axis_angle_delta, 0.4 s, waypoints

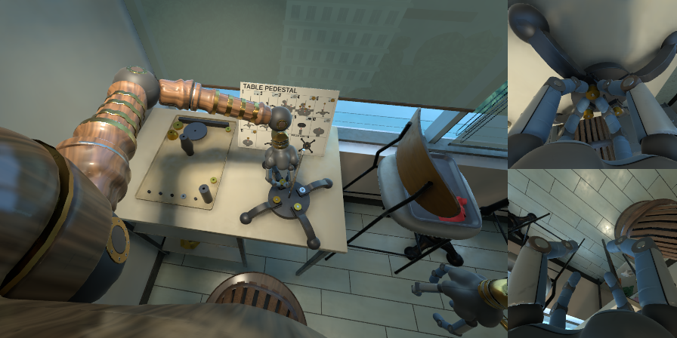R 304 -500 933, 0 0 -100, 0 100 0, 80, tips 0 -50 179, 50 0 179, 0 50 179, -50 0 179. L 563 48 929, -22 -20 -95, 75 -66 -4, 30, tips 0 26 179, 24 -1 177, -2 -24 177, -23 -1 176. Base. Camera 102 19 1701, 52 17 -84, 31 -95 0

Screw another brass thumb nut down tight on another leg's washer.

right position: 0.0 0.0 0.0; gripper: 7.9; thumb: 0.0 0.0 0.0; index: 0.0 0.0 0.0; middle: 0.0 0.0 0.0; ring: 0.0 0.0 0.0
left position: 0.0 0.0 0.6; rotation: 0.22 0.20 0.95 34.2; gripper: 3.4; thumb: 0.0 0.1 0.0; index: 0.3 0.1 0.1; middle: 0.2 -0.3 0.1; ring: -0.4 0.1 0.2
base: 0.0 0.0 0.0
